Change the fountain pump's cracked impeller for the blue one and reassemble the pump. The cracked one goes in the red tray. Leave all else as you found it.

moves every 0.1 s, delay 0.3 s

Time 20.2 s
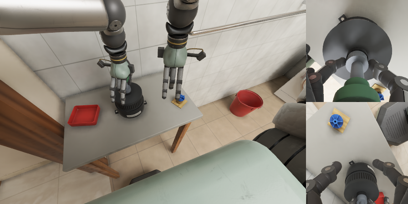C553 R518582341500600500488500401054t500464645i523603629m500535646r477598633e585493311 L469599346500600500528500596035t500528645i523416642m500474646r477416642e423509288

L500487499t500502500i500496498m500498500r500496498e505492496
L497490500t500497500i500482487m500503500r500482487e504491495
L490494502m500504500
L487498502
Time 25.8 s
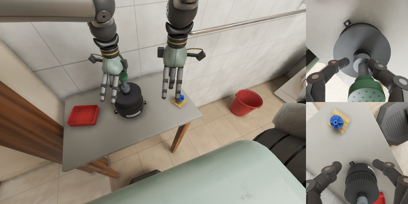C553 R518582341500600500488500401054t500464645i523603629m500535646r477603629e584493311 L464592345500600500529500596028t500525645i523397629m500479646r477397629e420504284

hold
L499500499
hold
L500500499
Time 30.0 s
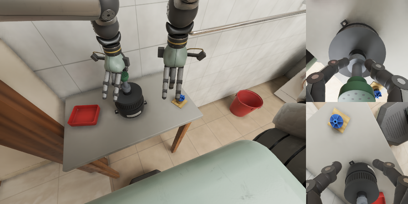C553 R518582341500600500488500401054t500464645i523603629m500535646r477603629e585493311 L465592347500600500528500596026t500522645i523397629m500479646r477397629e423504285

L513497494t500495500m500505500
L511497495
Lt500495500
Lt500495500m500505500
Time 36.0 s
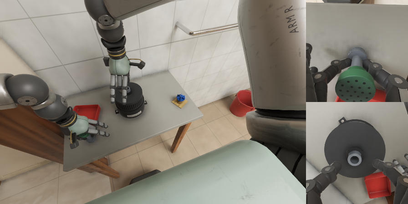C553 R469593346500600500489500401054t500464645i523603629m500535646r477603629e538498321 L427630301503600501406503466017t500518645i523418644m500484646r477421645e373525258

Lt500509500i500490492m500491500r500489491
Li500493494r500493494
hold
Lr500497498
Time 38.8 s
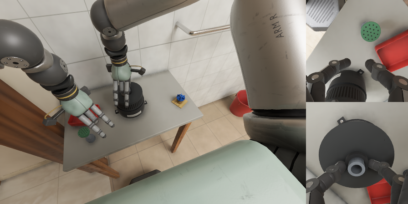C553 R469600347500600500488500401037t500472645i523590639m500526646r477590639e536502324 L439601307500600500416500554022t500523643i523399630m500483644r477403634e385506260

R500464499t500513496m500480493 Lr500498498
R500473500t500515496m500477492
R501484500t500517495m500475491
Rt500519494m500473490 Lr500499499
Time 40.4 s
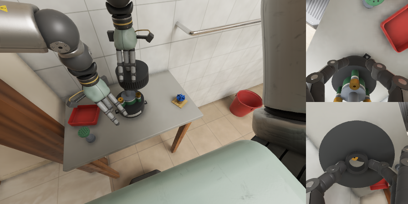C553 R479574357500600500496500400035t500473645i523583643m500526646r477583643e541489315 L451601323500600500420500560029t500524645i523398629m500478646r477398629e397505272

R531526529500496500500e514523520 L512500514
R528529527501496500500e511524519 L505500506
R525533524501496500500e510527519
R522535521500496500500e509528518
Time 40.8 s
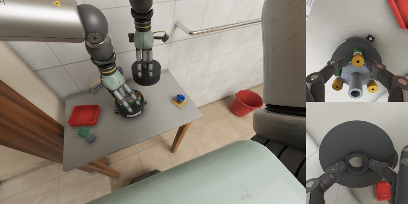C553 R493583371500600499502499400035t500473645i523583643m500526646r477583643e548495320 L461602335500600500420500560029t500524645i523398629m500478646r477398629e411506282

R519538518500496500500e507532519
R514540513501496500500e506532517
R510540508501496500500e503529514
R505534504500497500500e502527512
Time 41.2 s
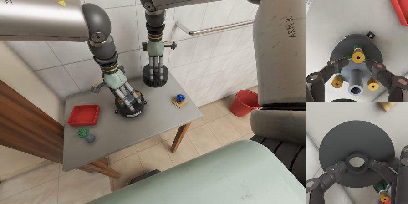C553 R504598382500600499508499400035t500473645i523583643m500526646r477583643e554506328 L462602336500600500420500560029t500524645i523398629m500478646r477398629e413507283

R501527501500498500500e500524510
R500518499
R499508498t500514496i500504497m500479493r500504497
R499502498t500505499i500502499m500492498r500502499
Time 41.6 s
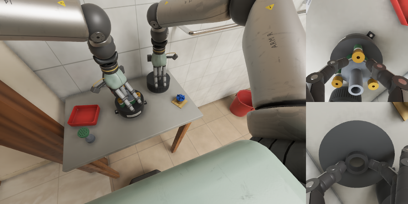C553 R508615385500600499513499401035t500473645i523583643m500526646r477583643e557518334 L462602336500600500420500560029t500524645i523398629m500478646r477398629e413507282

R500500498t500499500i500501500m500501500r500501500
hold
Rt500499500
Rt500499500m500500499
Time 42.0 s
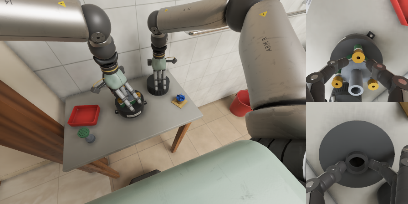C553 R508619385500600499514499401037t500472645i523583644m500527646r477583644e557522336 L462602336500600500420500560029t500524645i523398629m500478646r477398629e413507283

Rt500497500i500503498m500502500r500503498
Rt500493500i500508495m500507500r500508495
Rt500493500i500513491m500507500r500513491
R499499498i500513491m500505500r500513491 L499499498
R498499498t500497500i500509492r500509492
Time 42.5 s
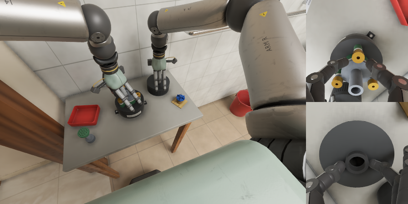C553 R508619385500600499514499401041t500470645i523584643m500529646r477584643e558522336 L462602336500600500420500560029t500524645i523398629m500478646r477398629e413507283

Ri500507494r500507494
Ri500505495r500505495
Ri500504497r500504497
Ri500502498r500502498
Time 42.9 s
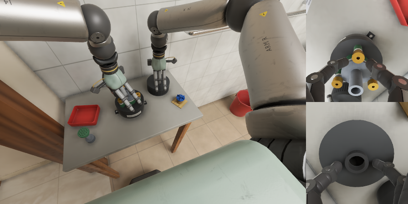C553 R507619385500600499514499401053t500464645i523597634m500535646r477597634e557522336 L462602336500600500420500560029t500524645i523398629m500478646r477398629e413507282

R500496499 L498502497
R500490499 L495505493
R500483496501501500500i500503497r500503497 L493508490
R502478492501504500500i500504496r500504496 L492508489
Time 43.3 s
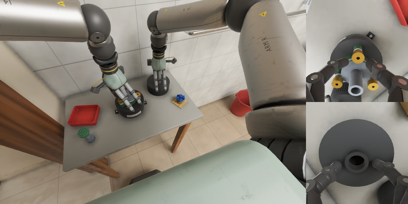C553 R507619385500600499514499401053t500464645i523603629m500535646r477603629e557522336 L462602336500600500420500560029t500524645i523398629m500478646r477398629e413506282

R506475483500507500500i500504496r500504496 L490506493
R510474472500509500500i500504496r500504496 L485502501
R513475465500509500500t500503500i500503497m500497500r500503497 L493501513
R513478463500509500500t500505500m500495500e527488489 L511500528
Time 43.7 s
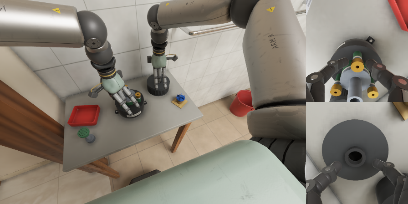C553 R508613384500600500511500401053t500464645i523599632m500535646r477599632e559519335 L460606333500600500420500560029t500524645i523398629m500478646r477398629e409508282

R511485470500509500500e519490490 L527499523
R509491480500509500500t500505500m500495500e510492493 L534498505
R505496489499507499500t500501500m500499500e504495496 L520500480500500500500m500506499
Rt500506499i500503497m500492499r500503497 L492499464m500502500
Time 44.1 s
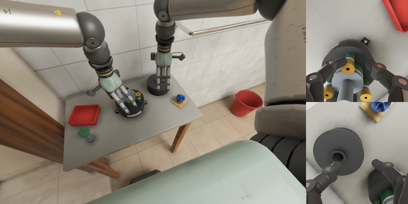C553 R513603371500600500498500400050t500465645i523599633m500533646r477599633e572513331 L458607338500600499420500560037t500524645i523398629m500470648r477398629e412510284

Rt500501500i500504496m500499500r500504496 L472498471
R497498497500500500500t500504499m500495499 L466500490t500491498
R500498497t500510498i500502498m500486497r500502498 L481499518t500493499e503501503
Rt500501500i500507494m500501500r500507494 L508500535t500497499
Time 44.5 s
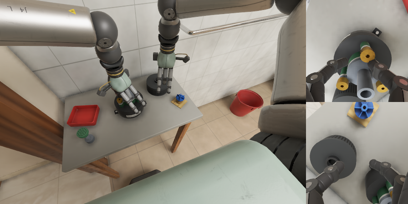C553 R514601365500600500488500401042t500469645i523598633m500529646r477598633e574510327 L464606334500600501420499560037t500532646i523398629m500478646r477398629e412509283

L527500526t500499500
Ri500506494m500508502r500506494 L534499505
Ri500502498r500502498 L518500478m500505499
L491498463
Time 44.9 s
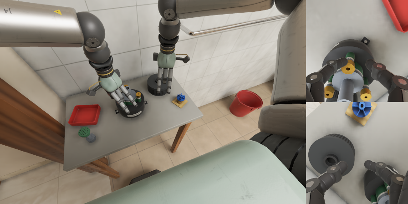C553 R515601365500600500488500401026t500475644i523598634m500519645r477598634e576511329 L458607338500600499420501560036t500524645i523398629m500470648r477398629e412509285

L472497471
Ri500503497r500503497 L466500490t500491498
L481499518
L508500535e529504515
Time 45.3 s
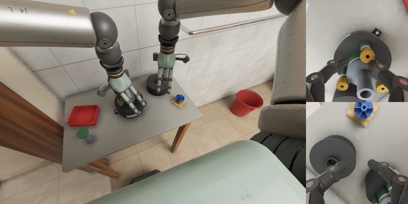C553 R514601364500600499488499401037t500472645i523601631m500527647r477601631e575510327 L464606334500600501420499560037t500532646i523398629m500478647r477398629e412509283

L527500527t500499500
L533499505
L518500478
L492498462
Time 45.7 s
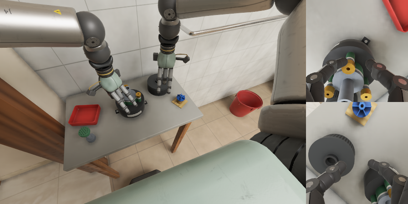C553 R515600365500600500488500401037t500472645i523601631m500527647r477601631e576511329 L459606338500600499420501560036t500524645i523398629m500470648r477398629e412510285

L473497471
L467500490t500491498
L481499518
L507500535
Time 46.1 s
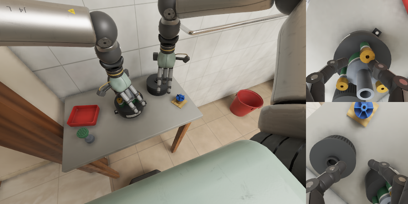C553 R514601364500600499488499401037t500472645i523601631m500527647r477601631e575510327 L464606334500600501420499560037t500532646i523398629m500478647r477398629e411509283

L526500526t500499500e535503517
L533499505
L519500478
L492498463
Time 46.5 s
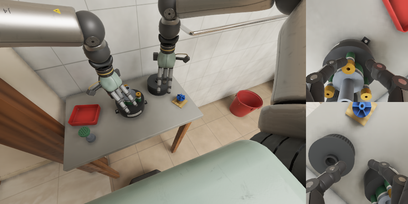C553 R515600365500600500488500401037t500472645i523601631m500527647r477601631e576510329 L459606338500600499420501560036t500524645i523398629m500470648r477398629e412510285

L472498471
L466500490t500491498
L481498518
L507500535
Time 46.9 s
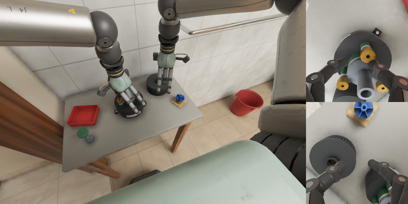C553 R514601364500600499488499401037t500472645i523601631m500527647r477601631e575510327 L464606334500600501420499560037t500532647i523398629m500478647r477398629e412509283

L527501526t500499500
L533499505e525500510
L519500478
L492498463
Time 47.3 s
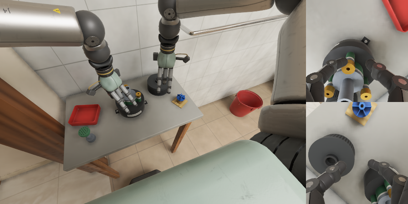C553 R515600365500600500488500401037t500472645i523601631m500527647r477601631e576511329 L459606338500600499420501560036t500524645i523398629m500470648r477398629e411511285

L476498470
L478500484
L491498506t500492498
L504500516t500497499
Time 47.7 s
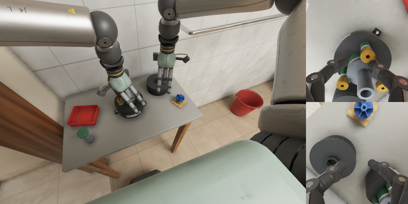C553 R514601364500600499488499401037t500472645i523601631m500527647r477601631e575510327 L464606334500600501420499560037t500532646i523398629m500478647r477398629e411509283

L508501515t500499500
hold
L500499499
hold
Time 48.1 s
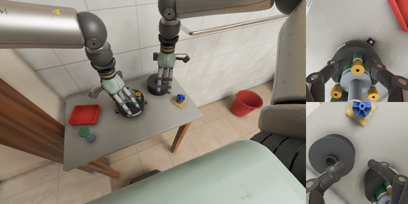C553 R515600365500600500488500401037t500472645i523601631m500527647r477601631e576510328 L461606334500600500420500560028t500524645i523398629m500478647r477398629e410510284

hold
hold
hold
R500500500 L500499500
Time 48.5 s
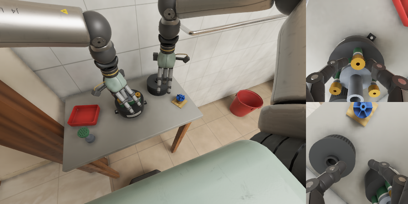C553 R515601365500600500488500401037t500472645i523601631m500527647r477601631e575510328 L462606336500600500420500560028t500524645i523398629m500478647r477398629e411510284

hold
hold
hold
Rt500503500i500502498m500496500r500502498 L494500491
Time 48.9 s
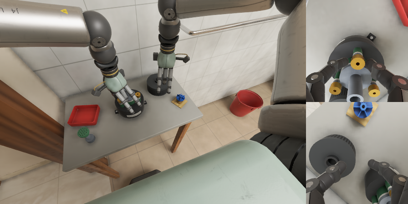C553 R515601365500600500488500401037t500472645i523601631m500527647r477601631e575510328 L462606336500600500420500560028t500524645i523398629m500478647r477398629e411510284

Rt500501500m500497499 L488500486
R499499498t500507499i500499500m500488497r500499500 L483499492
Rt500501500i500502498m500498500r500502498 L485499504
Rt500503499m500496499 L502499521e517501509
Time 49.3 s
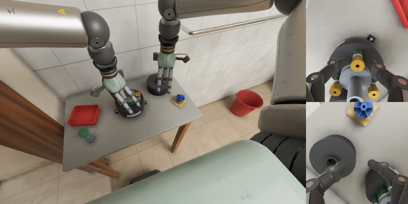C553 R515601365500600500488500401035t500473645i523601631m500526647r477601631e575511328 L460606334500600500420500560028t500524645i523398629m500478647r477398629e410510283

Rt500510498i500502499m500488497r500502499 L521499529
Rt500501500i500504496m500499500r500504496 L533498516
Rt500499501m500504502 L529500491m500510498
Ri500503497r500503497 L507500470m500503499
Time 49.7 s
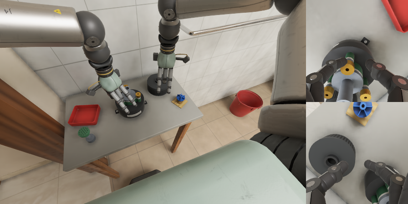C553 R515601365500600500488500401026t500476644i523599633m500520645r477599632e576511329 L458606338500600499420501560036t500524645i523398629m500470648r477398629e410510284

L481498463
L466499479
L471499504t500491498
Rm500501500 L494499528t500496499e516503509
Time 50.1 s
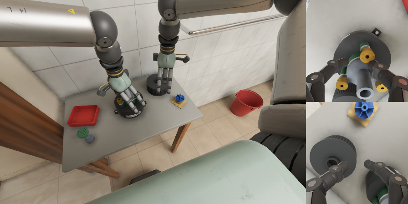C553 R514601365500600499488499401026t500477644i523602629m500521647r477602629e575511327 L465606334500600501420499560035t500531646i523398629m500478646r477398629e413510284

L519501534e535504518
L533499517
L528500491m500509499
L506499468m500503500
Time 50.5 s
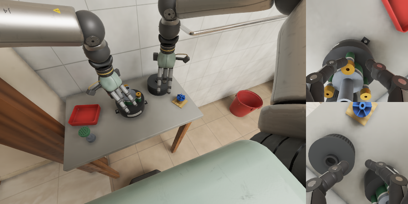C553 R515600365500600500488500401028t500476645i523602629m500522647r477602629e576511329 L459606338500600499420501560036t500524645i523398629m500471647r477398629e409510284

L481498462
L466499479
L471499505t500491498
L494499528t500496499
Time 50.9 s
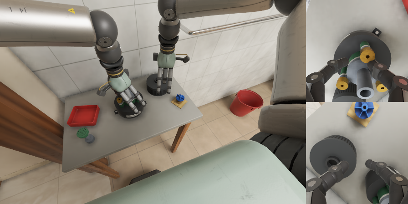C553 R514601365500600499488499401028t500476645i523602629m500522647r477602629e575511327 L465606334500600501420499560036t500532646i523398629m500478647r477398629e413510284

L518500534
L532499516e531501514
L530501493m500510498
L513499478m500503499
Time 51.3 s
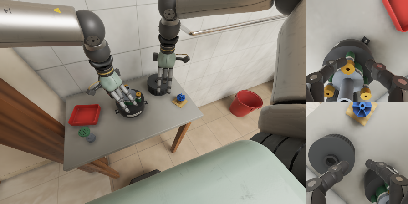C553 R515601365500600500488500401028t500476645i523602629m500522647r477602629e576511329 L458606338500600499420501560036t500524645i523398629m500470648r477398629e409511284

L493498477
L483498490
L482500498
L490499501t500493499
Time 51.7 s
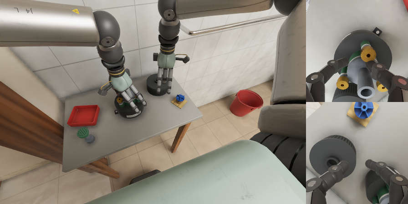C553 R514601365500600499488499401028t500476645i523602629m500522647r477602629e575511328 L467606336500600501420499560030t500526645i523398629m500478646r477398629e415511286

L497499501t500497499
Lt500499500
hold
L499500499500503500500
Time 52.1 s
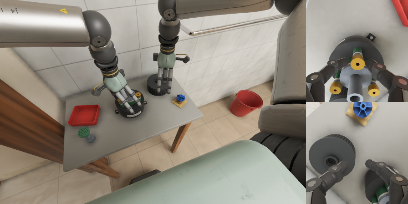C553 R515601365500600500488500401028t500476645i523602629m500522647r477602629e576511328 L462606336500600500420500560029t500524645i523398629m500478646r477398629e411511284

L499499498500518500500
L500499498500534500500
L500499498500541499500e507490496
L499499499501543499500t500498500m500501500
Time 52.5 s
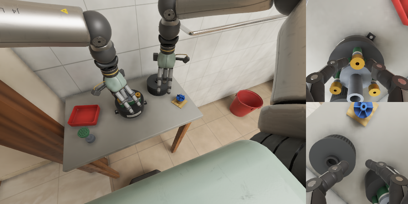C553 R515601365500600500488500401028t500476645i523602629m500522647r477602629e575511328 L462606336500600500423500564028t500524645i523398629m500478646r477398629e411511284

L499499499501543500500t500495500m500504500
L499499498500540500500
L499499498500525500500t500495500m500504500
L500500499500509499500t500501500m500504500
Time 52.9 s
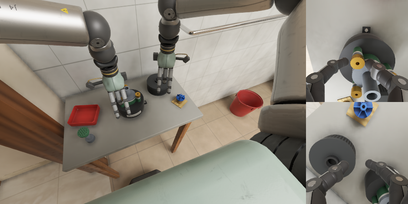C553 R515601365500600500488500401028t500476645i523602629m500522647r477602629e575511328 L461606336500600500474500596027t500523645i523398629m500478646r477398629e413506283

L500500499t500501500m500504501
L499499498500497500500t500498499m500501500
L500499498500479501500t500491497i500502502m500510496r500503502
L500499499500460501500t500484494i500505504m500520491r500506505e496509505
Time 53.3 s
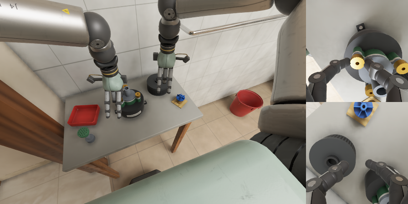C553 R515601365500600500488500401028t500476645i523602629m500522647r477602629e575510328 L461606336500600500504500600021t500521645i523398629m500482647r477398629e415504282

L500500499500452500500t500480492i500506505m500525487r500506505
L499499499500451500500i500506505r500506505
L499499499500450500500i500506505m500525488r500506505e495511504
L500499499500451501500i500506505r500507505
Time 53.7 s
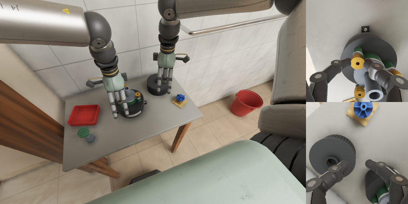C553 R515601365500600500488500401028t500476645i523602629m500522647r477602629e575511328 L461606336500600500466500594018t500520645i523401632m500484646r477401632e414506283

L500499499500451501500i500507505r500507504e498509504
L500499499500454500500r500507504e500503502
L499498499500471500500r500507504
L499497498i500503502r500507504
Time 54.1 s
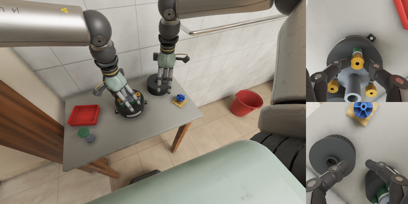C553 R515601365500600500488500401028t500476645i523602629m500522647r477602629e575511328 L462606336500600500411500546017t500519644i523407637m500484646r477408638e411511284

Lr500507504
L500498499500500500500r500507503
hold
hold
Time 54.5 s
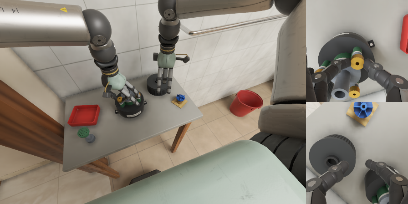C553 R515601365500600500488500401028t500476645i523602629m500522647r477602629e575511328 L462605336500600500401500513017t500519644i523412640m500484646r477416642e411511285

hold
hold
L499499498
L499499497
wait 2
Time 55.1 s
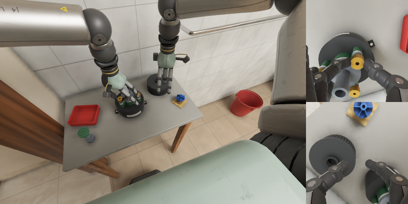C553 R515601365500600500488500401028t500476645i523602629m500522647r477602629e575511328 L462605336500600500401500513017t500519644i523413641m500484646r477422645e411511285

hold
R493498495 L500493499
R485497490 L498487500
R473496483 L492483503
R463495476e473494503 L484482507500501500500
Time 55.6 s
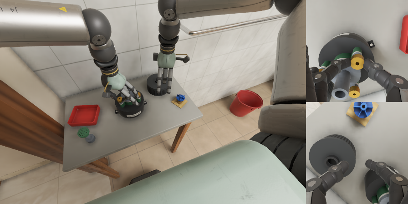C553 R515601365500600500488500401028t500476645i523602629m500522647r477602629e575511328 L462605336500600500401500513017t500519644i523413641m500484646r477422645e411511284

R455495472e464486499 L472482513500502500500
R453496471e461487498 L461484518
R454499472e462495500 L456489522500501500500
R460504475 L456496522500501500500
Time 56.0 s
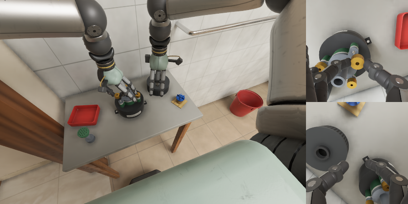C553 R504600359500600500488500401028t500476645i523602629m500522647r477602629e568509329 L458599338500600500401500513017t500519644i523413641m500484646r477422645e410508282

R473507483 L458503522500501500500e499504502
R486508491 L460509521500502500500
R495506495 L465514519
L469520516501501501500
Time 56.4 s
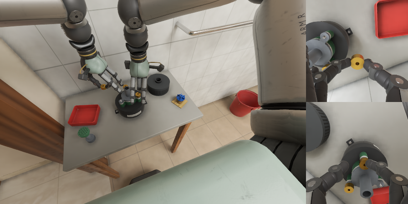C553 R485600348501600500488500401028t500476645i523602629m500522647r477602629e553506329 L441594347500600499401500515017t500519644i523413641m500484646r477422645e408507281

L474524513501501500500
L478528510501501500500
L481533508
L485537507500501501500e498531511
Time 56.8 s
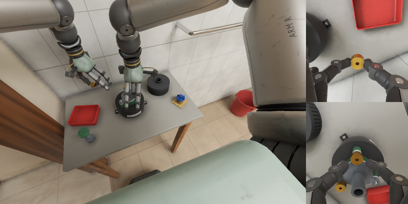C553 R481602345500600500488500401028t500476645i523602629m500522647r477602629e550507329 L425601356500600499402500518017t500519644i523413641m500484646r477422645e408512283

L489541505500502500500
L493544503500502500500
L496538501e498532508
L499530499
